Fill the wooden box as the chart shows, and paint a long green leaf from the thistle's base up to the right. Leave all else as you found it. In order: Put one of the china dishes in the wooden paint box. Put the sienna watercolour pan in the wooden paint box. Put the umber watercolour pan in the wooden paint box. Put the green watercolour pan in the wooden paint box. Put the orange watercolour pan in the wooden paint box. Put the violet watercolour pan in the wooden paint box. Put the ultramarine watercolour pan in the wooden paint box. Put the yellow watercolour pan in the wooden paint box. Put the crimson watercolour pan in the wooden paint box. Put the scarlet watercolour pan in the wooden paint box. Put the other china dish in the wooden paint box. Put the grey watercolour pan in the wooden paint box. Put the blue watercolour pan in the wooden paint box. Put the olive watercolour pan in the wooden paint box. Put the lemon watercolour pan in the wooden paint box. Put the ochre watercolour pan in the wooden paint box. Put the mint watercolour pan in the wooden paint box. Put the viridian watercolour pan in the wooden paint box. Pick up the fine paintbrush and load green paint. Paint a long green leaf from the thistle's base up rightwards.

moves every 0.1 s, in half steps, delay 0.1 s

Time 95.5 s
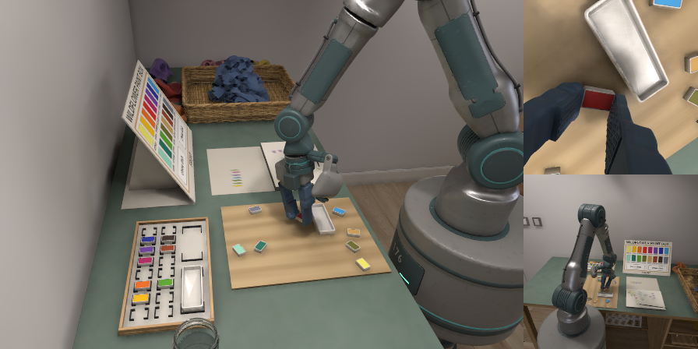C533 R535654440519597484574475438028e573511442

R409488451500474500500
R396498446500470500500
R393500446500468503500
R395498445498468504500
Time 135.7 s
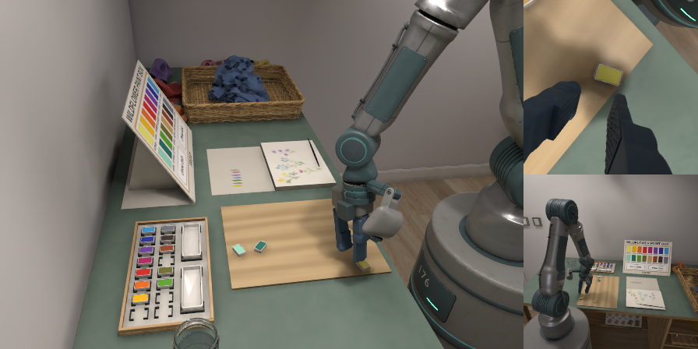C533 R564652407512597478550475417031e595504417

R523524500501506498500
hold
R504502501500500500500
hold
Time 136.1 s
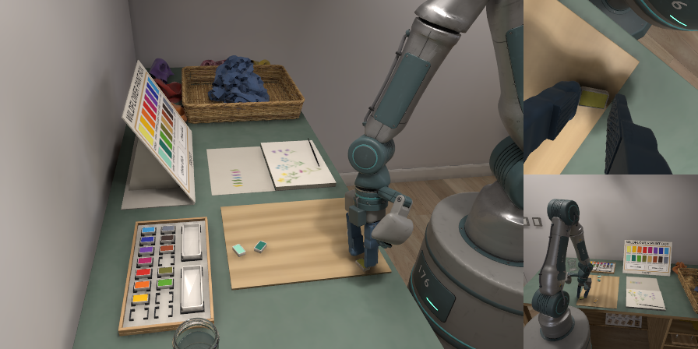C533 R568656407512597478545475414031e594505418

R503498499
hold
hold
R499498497
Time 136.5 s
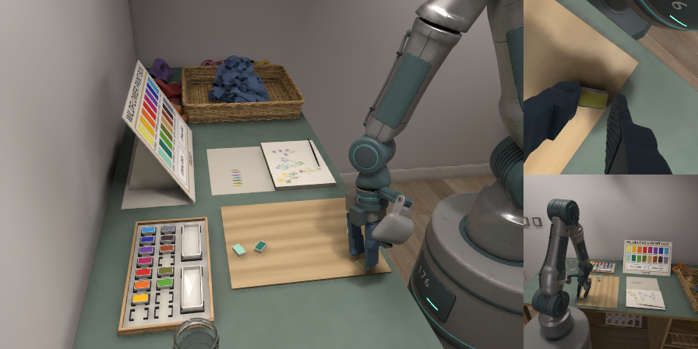C533 R569656407512597478545475414031e594505418

hold
hold
hold
R502498501500500500503
hold
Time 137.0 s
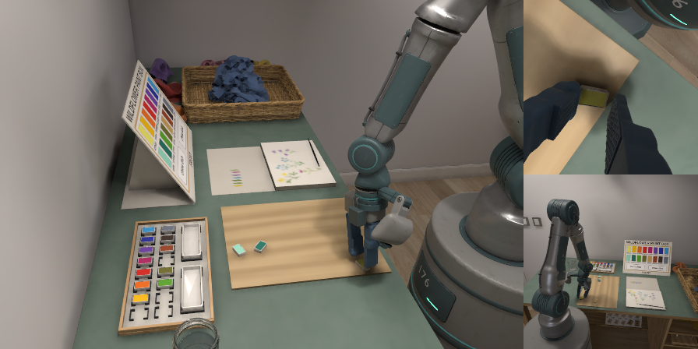C533 R568656407512597478545475414031e594505418

R501502498
R503510497
R503516497500498500500
R503518497
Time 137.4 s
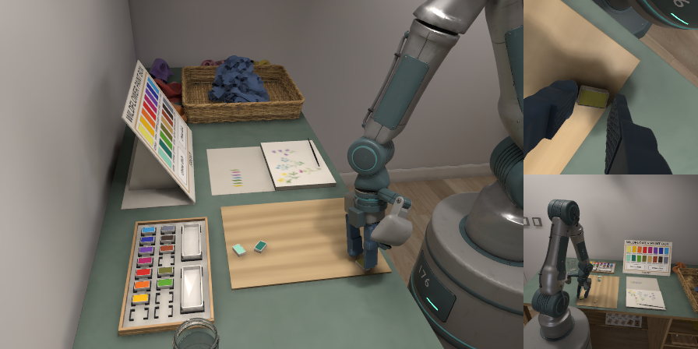C533 R568657407512597478545475414034e593505418

R501514498
R502506501
hold
R503502499
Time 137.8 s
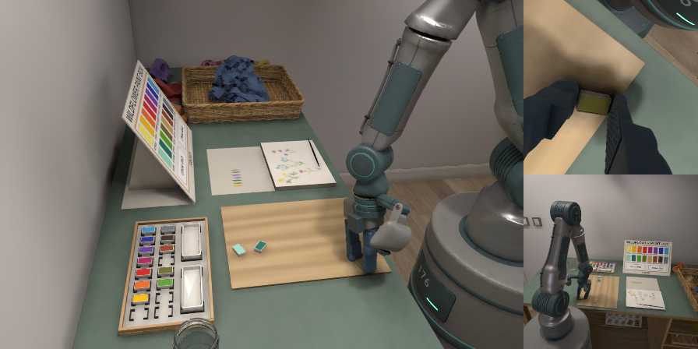C533 R568660407512597478546475415034e590507418

hold
hold
R503502499498500499491
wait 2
R503500499
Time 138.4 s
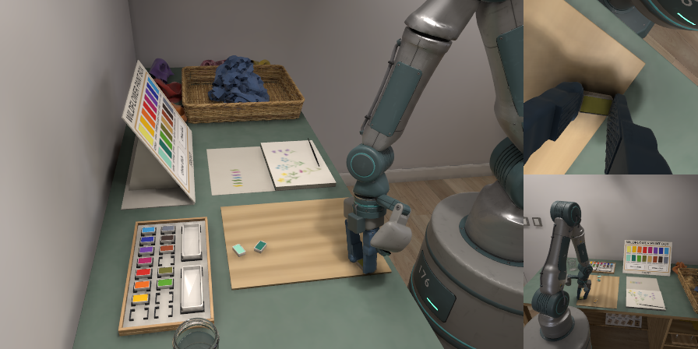C533 R568660407512597478546475415028e589507418

R503494499
R503482499
R495468496500504500500
R477458492500512500500
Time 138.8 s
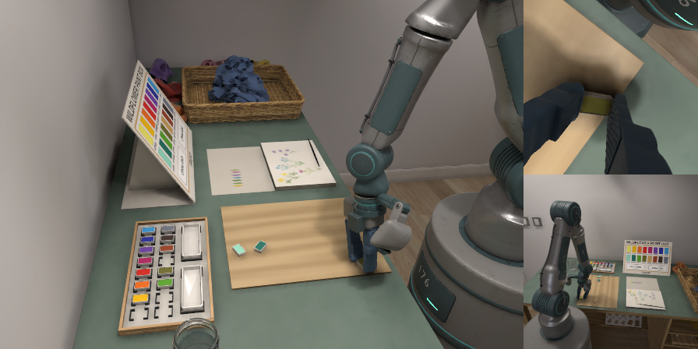C533 R568659406512597478546474415028e591506418

R448460484500522500500
R414476475500538500500
R391492467499550502500
R380500466500554502500
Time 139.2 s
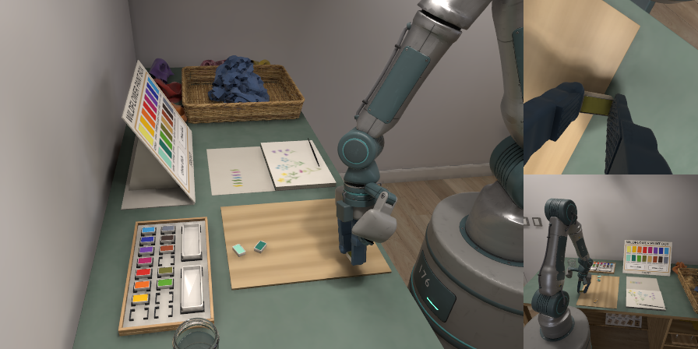C533 R557652403509597477531475408028e594504416

R378498466500554502500
R379496465498554502500
R379496464498556504500
R380498466499556504500
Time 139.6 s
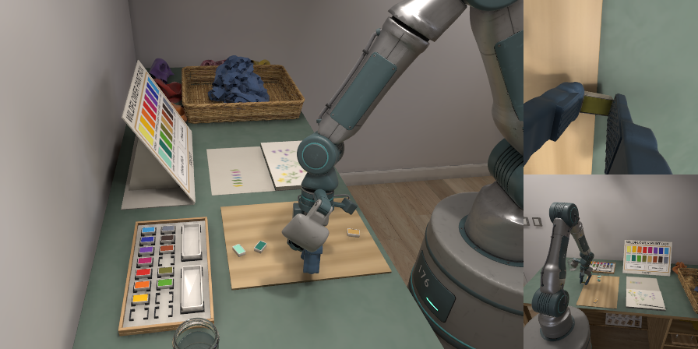C533 R531652396500597476492476403028e584510412

R379498467499556503500
R379498467499554503500
R378498467499554503500
R378498466500556503500
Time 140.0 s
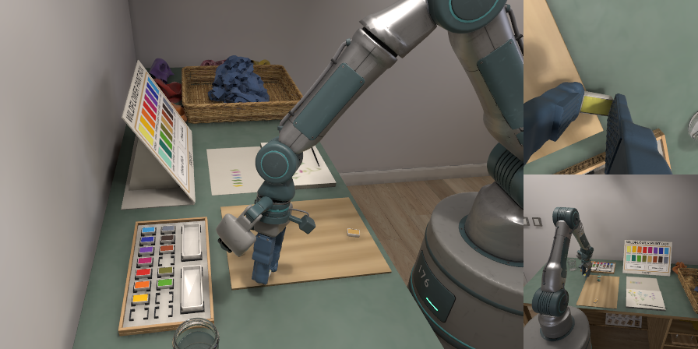C533 R505652389490597478454476414028e574517408

R379498467500556503500
R379498467500554503500
R380498467500554503500
R380498467501556503500
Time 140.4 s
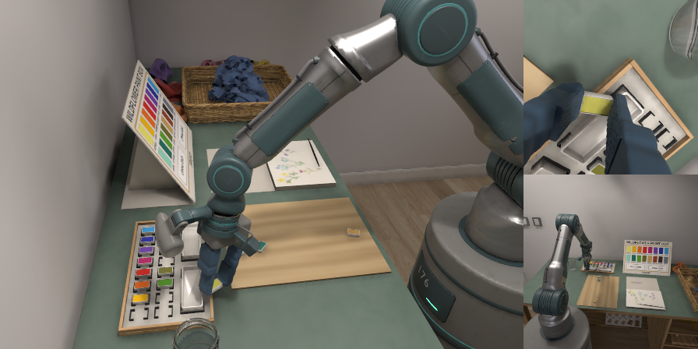C533 R479652382483597485424477440028e563529402

R384498469499554502500
R394500470499550502500
R415506478500540502500
R447518487500524502500
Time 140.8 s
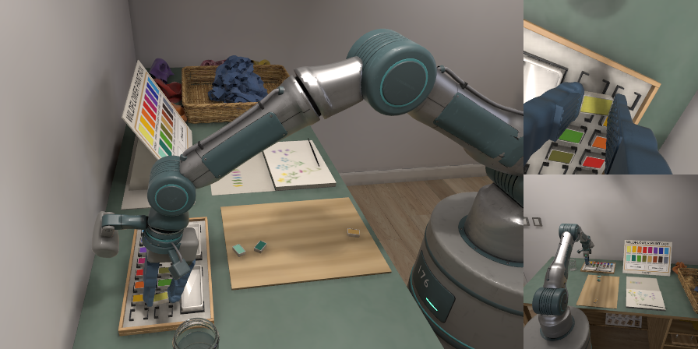C533 R454652376479598493406478474028e552546396

R476524494500512504500
R494514500
hold
hold
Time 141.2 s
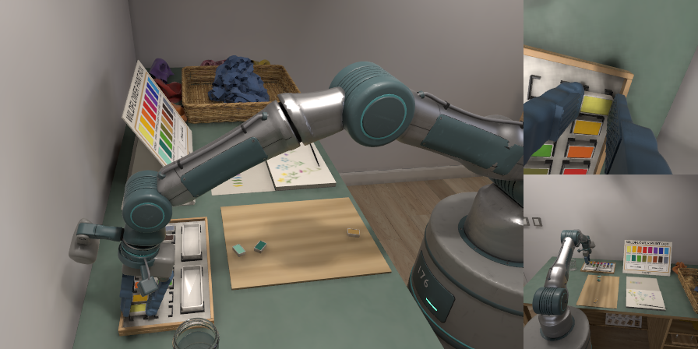C533 R446657374477597496404477486028e548555394

hold
hold
hold
R502496502
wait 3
R502502500
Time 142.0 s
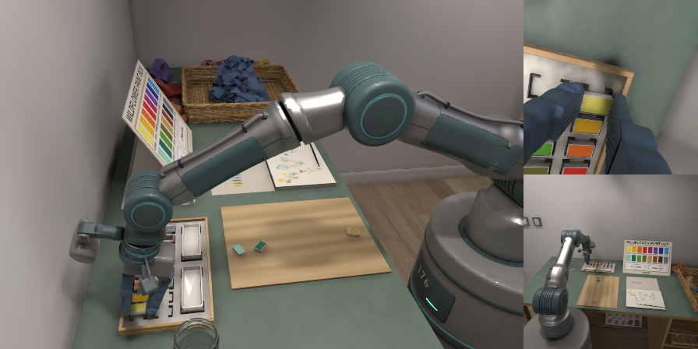C533 R446656374477597496404476485028e548555394

R502506500
R502508500
hold
R504500502
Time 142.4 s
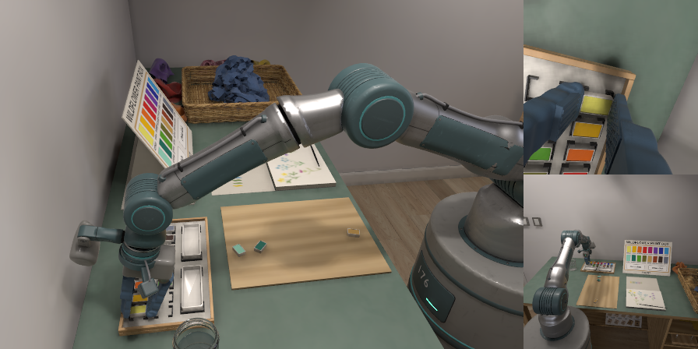C533 R446658374477597496404476485028e547556394

hold
hold
hold
R502498500500498500510
hold
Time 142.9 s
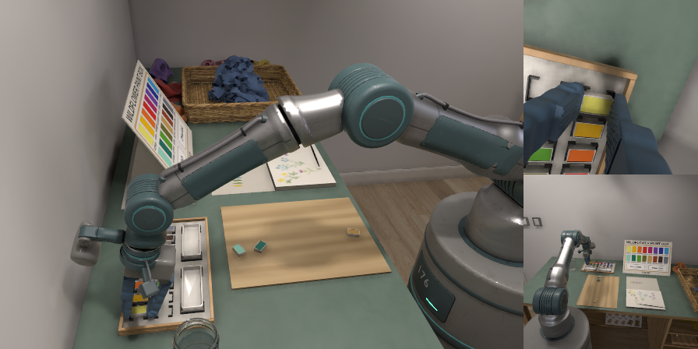C533 R446658374477597496404476485028e547556394

R502490500
R504478500
R516466506500494500500
R534464517500482500492
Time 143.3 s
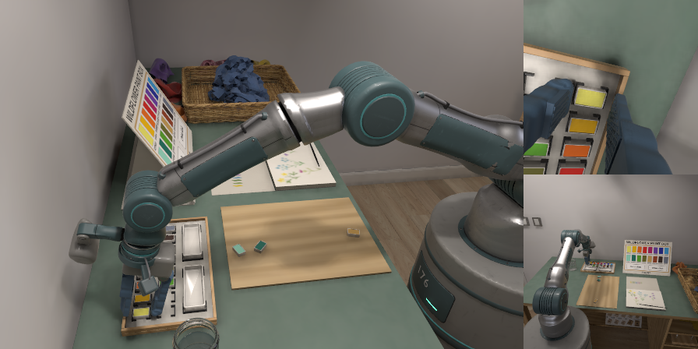C533 R446656374477597496404476484038e547555394

R559474530500462500500
R585486543502444500500
R603494552502434500500
R609498554500428500500
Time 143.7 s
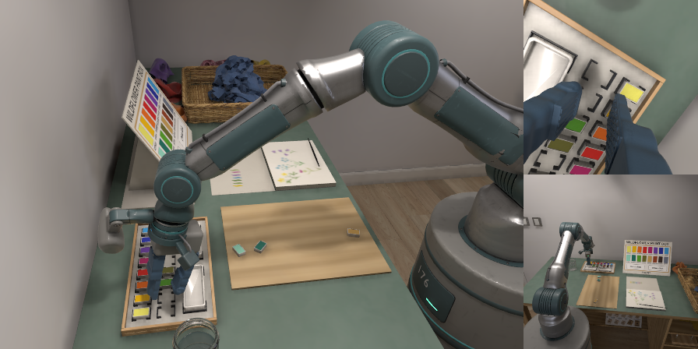C533 R461652381479597489414476454030e554541399

R611498556501426498500
R613498557501426498500
R614500556500426497500
R616500556500426497500
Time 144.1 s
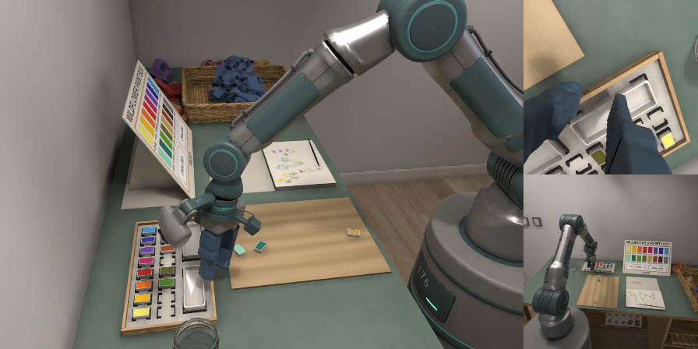C533 R484651393487597480451476416030e564527408

R614500557500424497500
R615498558501424497500
R615500558501426497500
R615500557502426498500
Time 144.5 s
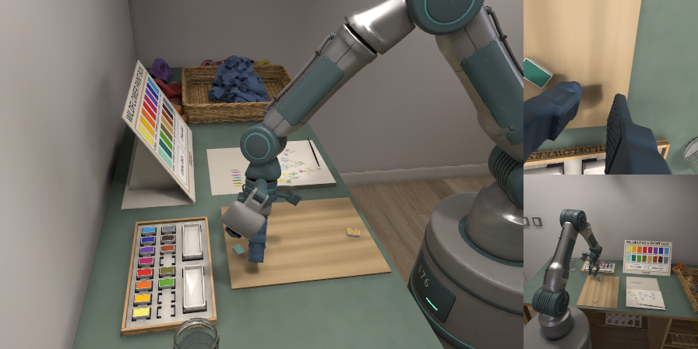C533 R506652403498597476496476403030e572519416

R613500558502426498500
R613498560502426496500
R615498561501424496500
R614500561501424496500
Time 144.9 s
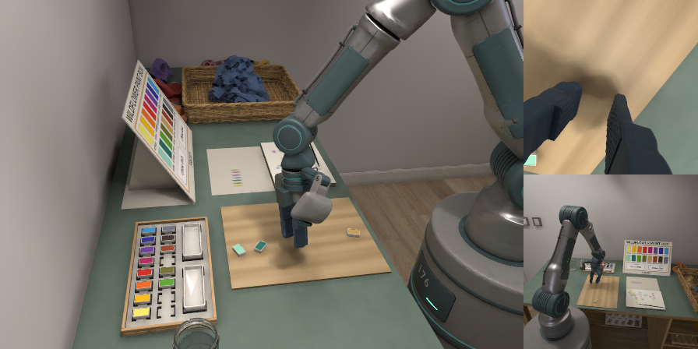C533 R533652418512597479553476419030e580513421

R613500560504426497500
R613500560504426498500
R606498558503430497500
R591500551503438498500
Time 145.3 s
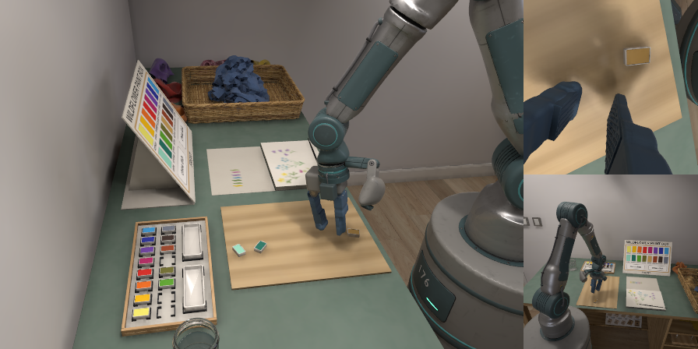C533 R557652430521597489588476459030e589508425

R568508537502454496500
R540520522503472497500
R517522511
R507512502502496499500
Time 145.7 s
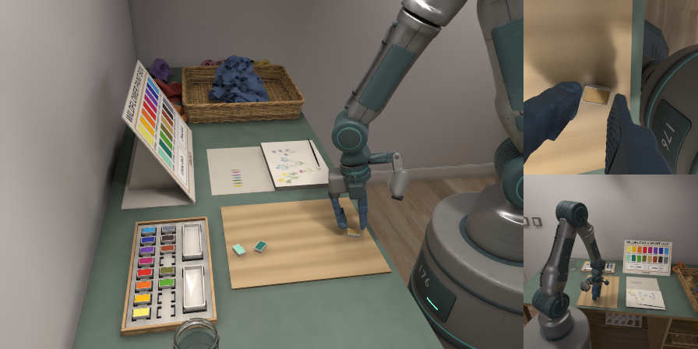C533 R569655437525597496596475486030e593506427

hold
hold
hold
hold
hold
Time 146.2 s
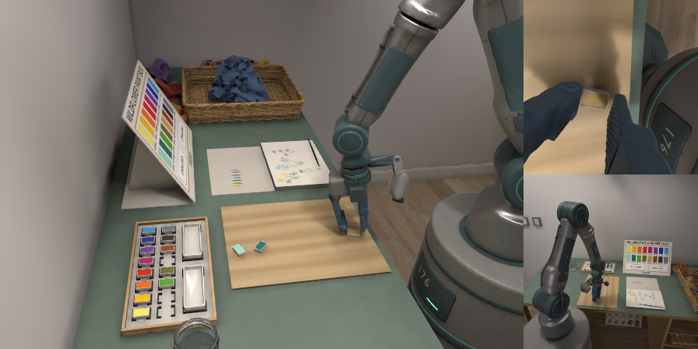C533 R570656437525597496596475486030e592507427

hold
R499498498
hold
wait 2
R504498499500500500504
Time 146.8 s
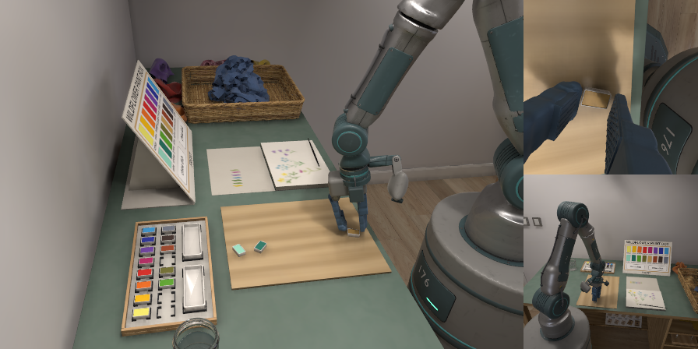C533 R569656437525597496596475486030e592507427

hold
R504504499
R507512496
R507518496500502500500
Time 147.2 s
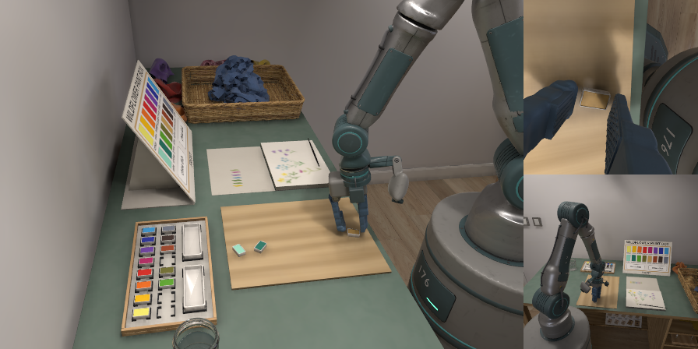C533 R570657437525597496596475486034e591507428

R505518496
R504514499
hold
hold
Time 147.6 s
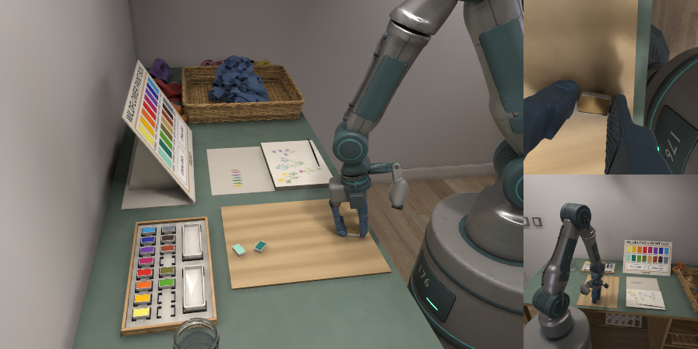C533 R570660437525597496596475486034e588509428

hold
R502500499499500498491
hold
hold
hold
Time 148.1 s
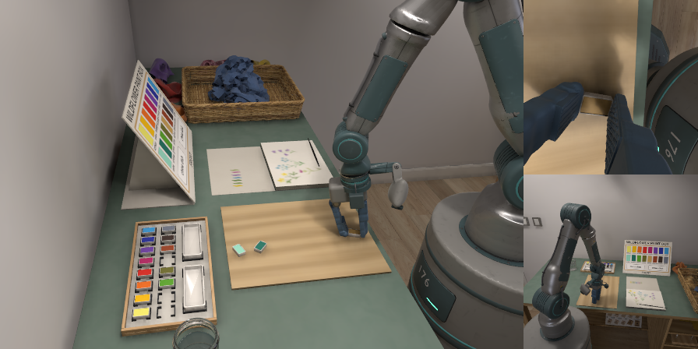C533 R570660437525597496596475486029e588509429

R504498499
R504486499
R499472498
R479460492501498502500
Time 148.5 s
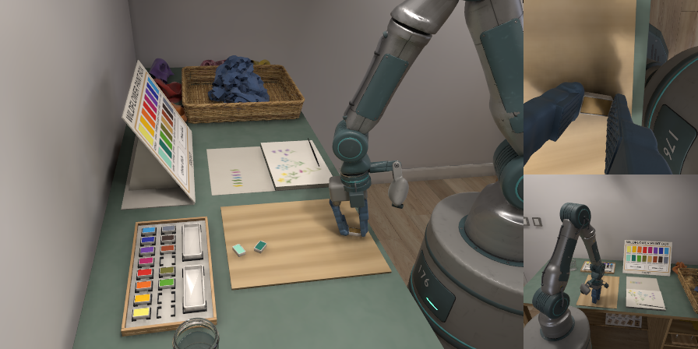C533 R570659437525597496596475486028e589509428

R452458487501496502500
R419472480500494500500
R395490473500492500500
R384500469500490500500
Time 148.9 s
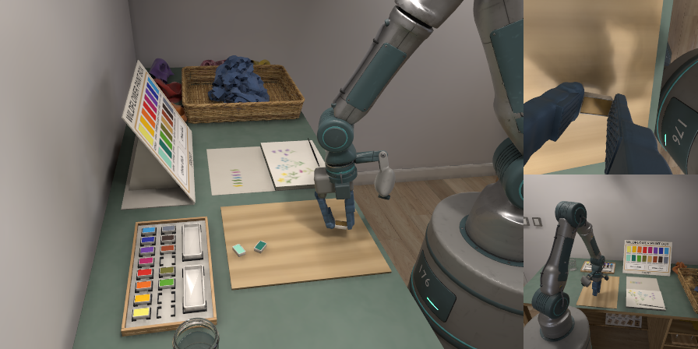C533 R557652434525597497596475489028e591507425

R382498468499490502500
R384498470499490502500
R383498470498490502500
R382500470499492504500
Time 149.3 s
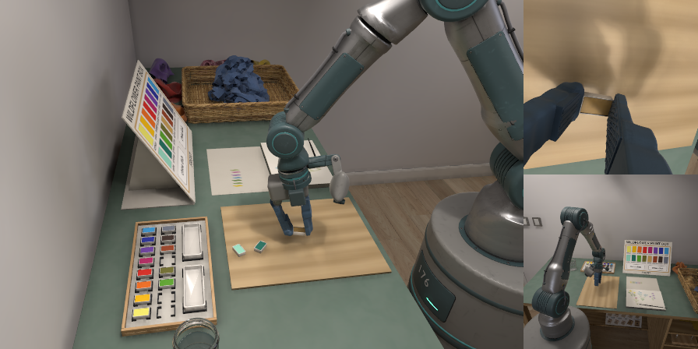C533 R532652427526597499597474496028e577515421

R381498470501492504500
R382498470500490502500
R383498470500490502500
R383500470499490504500
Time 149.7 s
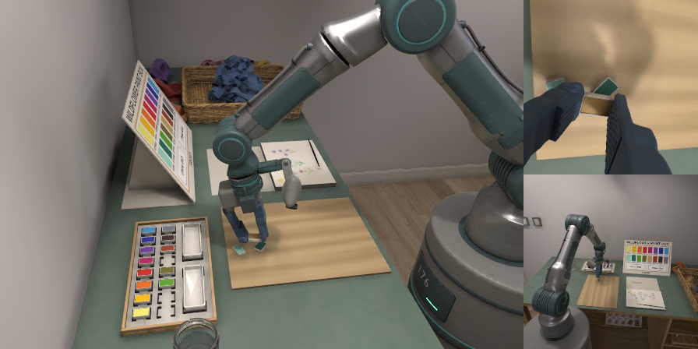C533 R505652421525597501597475503028e564527417

R384498470498490504500
R383498472500490504500
R384500471500490502500
R397502476500492502500
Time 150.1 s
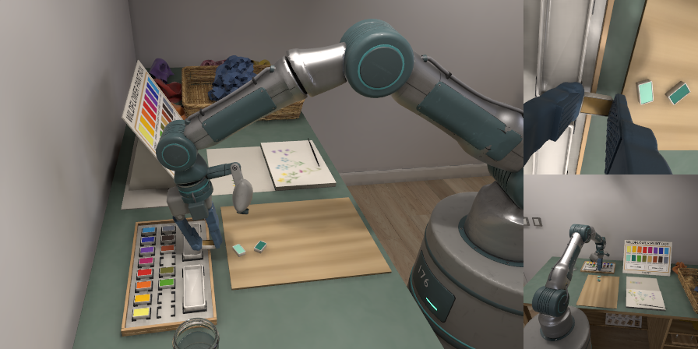C533 R480652415524597503596475510028e551544413

R413502480500494504500
R432504483500494504500
R458518488
R480526496
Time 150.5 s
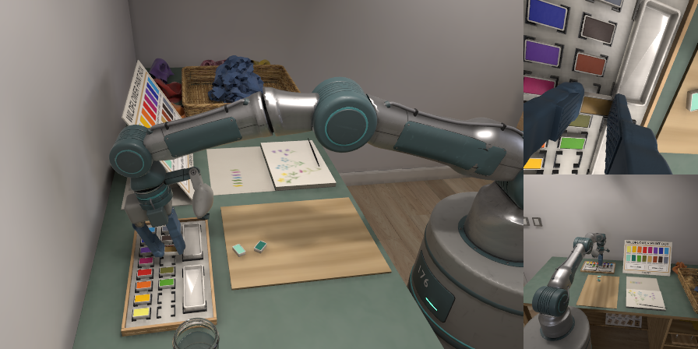C533 R462653411524597504596476515028e541568410

R494514500
hold
hold
hold
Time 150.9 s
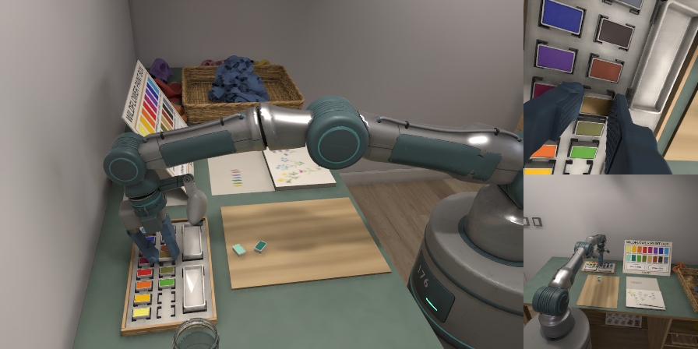C533 R460657410523597504596476515028e539577410

hold
R506498500
hold
hold
R506498500
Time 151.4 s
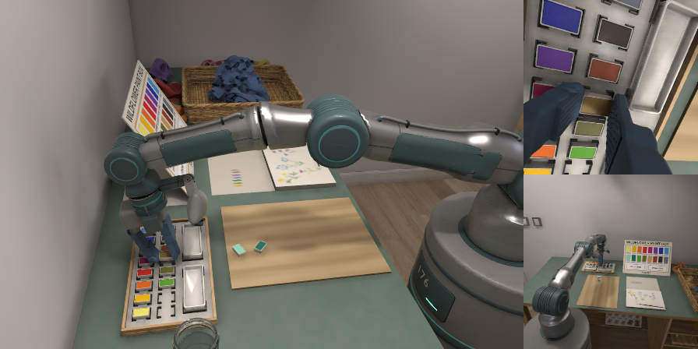C533 R460657410523597504596477515028e539576410

hold
hold
R506500500500498500500
R508504500500496500500
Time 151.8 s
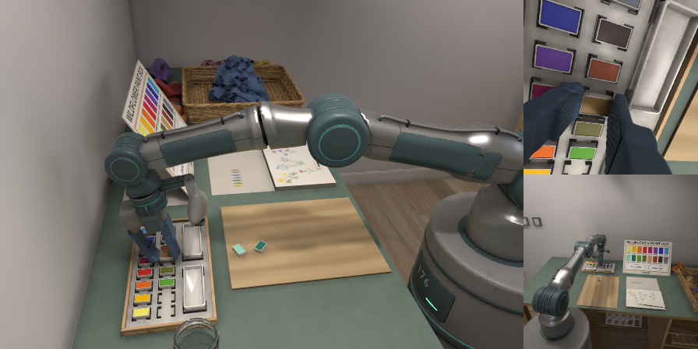C533 R460657410523597504596477515028e539576410

R508506500
R506504498
hold
hold
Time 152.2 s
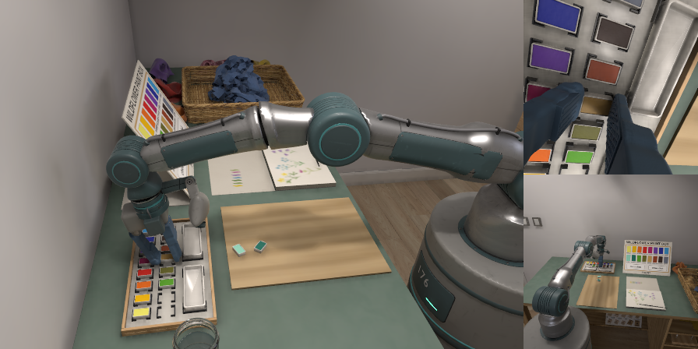C533 R461658411523597504596476516028e539575410

hold
R504498500500500500510
hold
R504490500
R504482498
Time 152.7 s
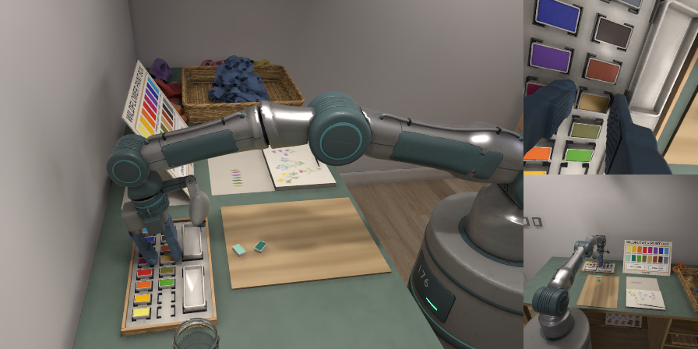C533 R461657411523597504596477516038e539575410

R512474500500508500500
R530466503500522500492
R550470509500538500500
R566484512500556498500
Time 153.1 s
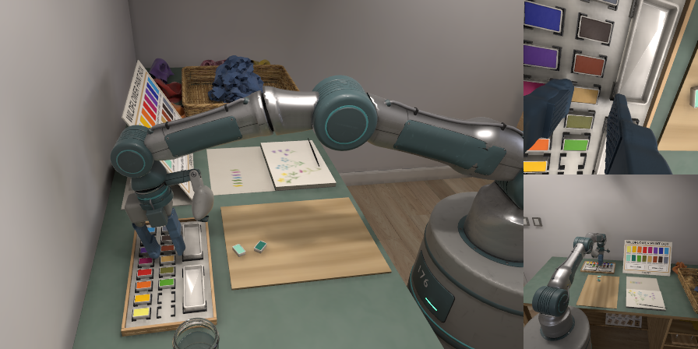C533 R464653411523597502597477506032e541567411

R576496511498566498500
R579498512498570499500
R580496512499570498500
R577496512499570498500
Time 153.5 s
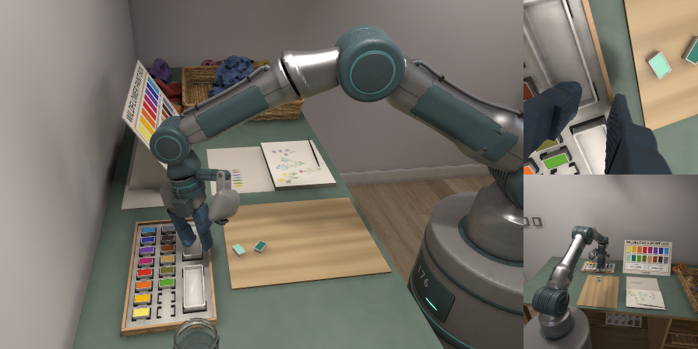C533 R480652414522597490588476459030e550547416

R574498512499566498500
R568500512499560499500
R552508508498544499500
R528520504498524499500
